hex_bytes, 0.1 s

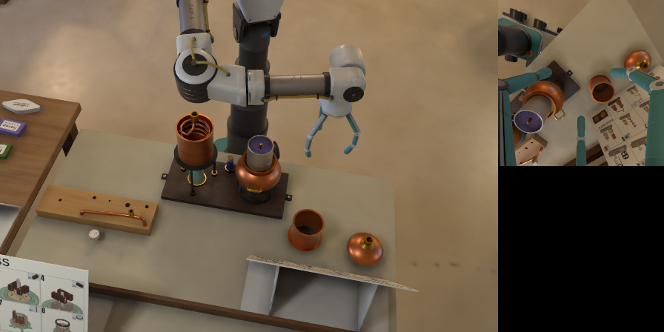R 278 1066 921, 0 100 0, 16 0 -99, 112, tips 0 -63 200, 54 31 199, -54 31 199. Base. Camera 1365, 4 79 61, 100 -6 0

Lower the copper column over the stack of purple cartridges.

8008008008008008005AE8008008008008008008008008008AA917807
